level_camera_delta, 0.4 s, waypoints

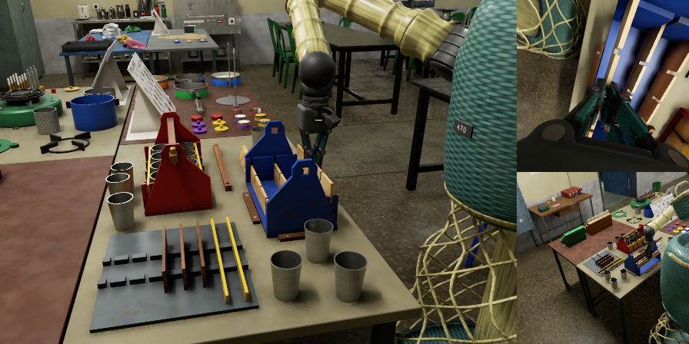R 134 419 1004, 0 100 -1, -98 0 -19, 5. Base. Camera 1337, -1 41 91, 100 1 0

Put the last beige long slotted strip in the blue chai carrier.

R500517503500500500495 B500500500
